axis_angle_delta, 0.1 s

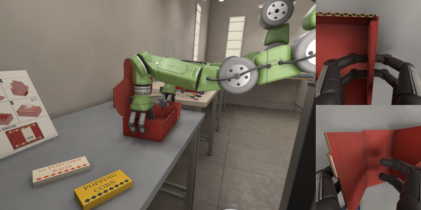R 527 -197 23, 3 30 -95, 9 95 31, 45, tips 18 -30 131, 18 31 130, -18 30 130, -18 -30 130. L 557 111 29, 0 0 -100, 9 100 0, 5, tips 18 13 129, 18 -8 125, -18 -8 125, -18 13 129. Base. Camera 344 706 300, 24 -94 -25, -97 -25 2

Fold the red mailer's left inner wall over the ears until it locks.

right position: 0.1 1.3 1.8; rotation: 1.00 -0.10 0.00 1.0; gripper: 4.4; thumb: 0.0 0.0 0.1; index: 0.0 0.0 0.0; middle: 0.0 0.0 0.0; ring: 0.0 0.0 0.0
left position: 0.0 0.0 -0.2; rotation: -0.92 0.37 -0.13 0.3; gripper: 0.0; thumb: 0.0 -1.0 -0.4; index: 0.0 1.8 -1.8; middle: 0.0 1.9 -1.8; ring: 0.0 -1.9 -1.0
base: 0.0 0.0 0.0
